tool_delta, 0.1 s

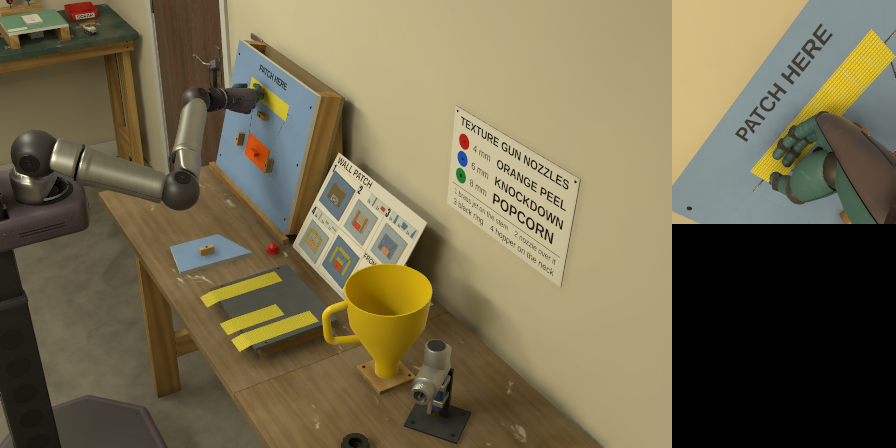R -250 991 2351, 7 15 99, 97 21 -11, 13, tips 15 32 125, 23 61 125, 6 59 125, -10 41 66, -21 39 60. Base. Camera 1334, 0 53 85, 100 -1 0

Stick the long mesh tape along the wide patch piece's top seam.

R500472539500500500503t500500500i500500500m500507502r500500499l500500500 B500500500
